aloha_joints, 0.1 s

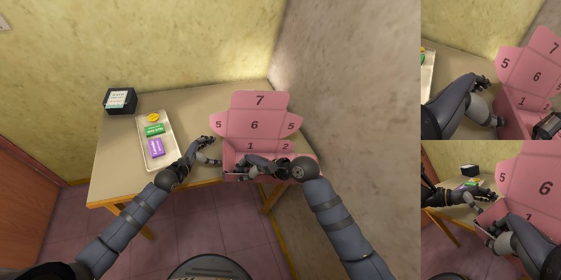R joints 4 25 -20 111 52 -64 14, 428 -75 842, -24 51 -82, 92 38 -3, 0, tips 17 41 124, 23 55 124, 5 52 125, -12 50 122, -28 51 109. L joints 3 17 -31 96 21 -14 63, 531 11 849, 31 -86 -41, -95 -28 -13, 82, tips 16 1 125, 21 -96 125, 4 -97 125, -13 -96 122, -27 -95 107. Torso joints 739. Base. Head 3 52. Camera 125 5 1443, 61 4 -79, 6 -100 0
[0.049, 0.292, -0.534, 1.677, 0.372, -0.249, 1.102, 0.86, 0.016, 0.001, 0.125, 0.021, -0.096, 0.125, 0.004, -0.097, 0.125, -0.013, -0.096, 0.122, -0.027, -0.095, 0.107, 0.062, 0.437, -0.352, 1.941, 0.909, -1.122, 0.245, 0.00, 0.017, 0.041, 0.124, 0.023, 0.055, 0.124, 0.005, 0.052, 0.125, -0.012, 0.050, 0.122, -0.028, 0.051, 0.109, 0.739, 0.000, 0.000, 0.000, 0.061, 0.916]

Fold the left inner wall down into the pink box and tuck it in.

[0.108, 0.322, -0.586, 1.647, 0.443, -0.252, 1.126, 1.00, 0.021, 0.013, 0.123, 0.021, -0.101, 0.125, 0.004, -0.101, 0.125, -0.013, -0.102, 0.121, -0.028, -0.101, 0.104, 0.068, 0.435, -0.357, 1.933, 0.915, -1.126, 0.242, 0.00, 0.018, 0.073, 0.106, 0.020, 0.039, 0.117, 0.005, 0.041, 0.120, -0.012, 0.050, 0.122, -0.028, 0.052, 0.109, 0.739, 0.000, 0.000, 0.000, 0.061, 0.916]
